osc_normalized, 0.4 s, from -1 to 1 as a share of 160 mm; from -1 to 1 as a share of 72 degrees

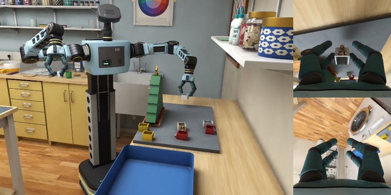R 424 -440 1181, 40 -13 -91, 30 95 0, 22, tips 18 -19 131, 19 20 131, -19 19 131, -19 -19 131. L 494 368 979, 14 -19 -97, 83 56 0, 47, tips 19 32 131, 19 -32 131, -19 -25 133, -19 26 133. Base. Camera 1609 -697 1417, -79 53 -30, 55 84 2

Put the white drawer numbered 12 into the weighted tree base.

[0.000, 0.000, 0.000, 0.000, 0.000, 0.000, 0.60, 0.000, 0.000, 0.000, 0.000, 0.000, 0.000, 0.000, 0.000, 0.000, 0.000, 0.000, 0.000, -0.305, -0.577, 0.119, -0.013, -0.019, 0.299, 0.15, 0.000, 0.000, 0.000, 0.000, 0.000, 0.000, 0.000, 0.000, 0.000, 0.000, 0.000, 0.000, 0.000, 0.000, 0.000]
